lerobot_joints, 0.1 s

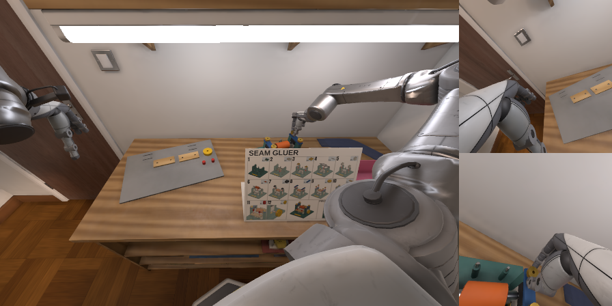R joints 58 103 -87 87 -106 30 -126, 535 -669 150, 5 1 -100, 81 -58 4, 9, tips 16 33 134, 17 68 135, 7 48 68, -11 47 60. L joints 75 57 -53 123 61 -95 77, 635 150 361, 0 0 -100, -100 0 0, 104, tips 9 10 133, 25 -112 135, 6 -113 135, -11 -113 131. Torso joints 748. Base. Head -30 44. Camera 126 -44 650, 62 -36 -70, -50 -86 0
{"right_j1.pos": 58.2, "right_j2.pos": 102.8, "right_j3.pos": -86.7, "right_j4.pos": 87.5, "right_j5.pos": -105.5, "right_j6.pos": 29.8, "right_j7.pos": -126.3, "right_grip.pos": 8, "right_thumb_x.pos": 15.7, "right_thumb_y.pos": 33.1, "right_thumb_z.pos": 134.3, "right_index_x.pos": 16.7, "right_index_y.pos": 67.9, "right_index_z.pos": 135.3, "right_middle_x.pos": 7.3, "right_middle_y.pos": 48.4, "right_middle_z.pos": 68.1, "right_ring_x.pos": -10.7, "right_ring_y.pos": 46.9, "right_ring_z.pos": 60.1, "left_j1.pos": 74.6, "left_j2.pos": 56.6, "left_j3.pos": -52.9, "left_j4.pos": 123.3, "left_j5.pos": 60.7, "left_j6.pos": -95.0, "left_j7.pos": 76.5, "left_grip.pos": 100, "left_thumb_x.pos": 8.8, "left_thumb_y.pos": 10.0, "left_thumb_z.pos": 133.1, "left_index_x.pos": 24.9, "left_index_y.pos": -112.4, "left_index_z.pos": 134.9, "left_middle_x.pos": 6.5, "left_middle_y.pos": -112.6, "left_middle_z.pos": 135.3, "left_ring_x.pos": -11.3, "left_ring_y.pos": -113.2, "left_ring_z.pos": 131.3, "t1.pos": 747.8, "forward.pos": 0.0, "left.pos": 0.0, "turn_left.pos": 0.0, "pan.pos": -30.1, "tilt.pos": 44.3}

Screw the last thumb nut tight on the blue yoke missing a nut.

{"right_j1.pos": 59.5, "right_j2.pos": 101.4, "right_j3.pos": -85.1, "right_j4.pos": 89.5, "right_j5.pos": -114.4, "right_j6.pos": 39.1, "right_j7.pos": -110.8, "right_grip.pos": 0, "right_thumb_x.pos": 15.7, "right_thumb_y.pos": 47.2, "right_thumb_z.pos": 130.3, "right_index_x.pos": 18.7, "right_index_y.pos": 53.2, "right_index_z.pos": 131.1, "right_middle_x.pos": 7.3, "right_middle_y.pos": 47.9, "right_middle_z.pos": 68.5, "right_ring_x.pos": -10.7, "right_ring_y.pos": 46.3, "right_ring_z.pos": 60.3, "left_j1.pos": 74.6, "left_j2.pos": 56.6, "left_j3.pos": -52.9, "left_j4.pos": 123.3, "left_j5.pos": 60.7, "left_j6.pos": -95.0, "left_j7.pos": 76.5, "left_grip.pos": 100, "left_thumb_x.pos": 8.8, "left_thumb_y.pos": 10.0, "left_thumb_z.pos": 133.1, "left_index_x.pos": 24.9, "left_index_y.pos": -112.4, "left_index_z.pos": 134.9, "left_middle_x.pos": 6.5, "left_middle_y.pos": -112.6, "left_middle_z.pos": 135.3, "left_ring_x.pos": -11.3, "left_ring_y.pos": -113.2, "left_ring_z.pos": 131.3, "t1.pos": 747.7, "forward.pos": 0.0, "left.pos": 0.0, "turn_left.pos": 0.0, "pan.pos": -30.2, "tilt.pos": 44.3}
